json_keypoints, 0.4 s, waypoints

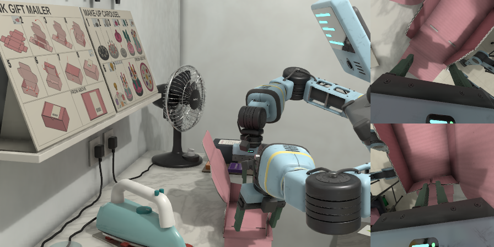R 495 -113 67, 0 7 -100, 100 7 1, 19. L 456 157 47, 19 -30 -94, -87 -49 -2, 90. Base. Camera 388 1389 558, 20 -96 -20, -98 -21 1
{"right": {"points": [494.9, -121.8, 187.1, 475.8, -114.5, 67.2, 514.5, -111.8, 67.5]}, "left": {"points": [432.7, 192.9, 159.1, 408.1, 130.2, 45.5, 504.0, 184.5, 48.3]}, "base": [0.0, 0.0, 0.000]}

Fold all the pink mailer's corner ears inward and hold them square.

{"right": {"points": [496.5, -122.6, 174.8, 474.4, -115.9, 55.2, 515.9, -113.0, 55.0]}, "left": {"points": [502.1, 193.4, 159.6, 472.5, 144.8, 40.5, 578.4, 171.1, 54.2]}, "base": [0.0, -0.1, 0.000]}
